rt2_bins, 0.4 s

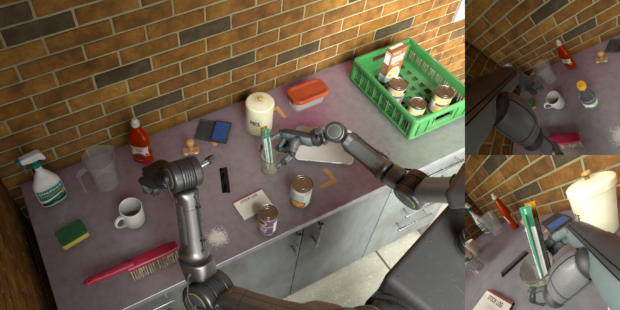R 751 -198 67, 7 86 -50, 100 -8 0, 62, tips 18 16 148, 28 96 149, 7 95 149, -11 49 68, -26 49 62. L 729 265 347, 0 -1 -100, -100 0 0, 114, tips 18 13 147, 28 -123 149, 8 -124 149, -12 -48 79, -25 -46 71. Camera 52 666 1492, 45 -43 -79, -70 -72 -1

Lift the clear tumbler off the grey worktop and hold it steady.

0 123 134 169 130 128 133 150 128 128 128 128 128 128 128 128 128 128 130 127 128 129 127 108 97 112 55 133 122 7 128 126 129 128 128 128 128 130 128 128 127 128 128 128 127
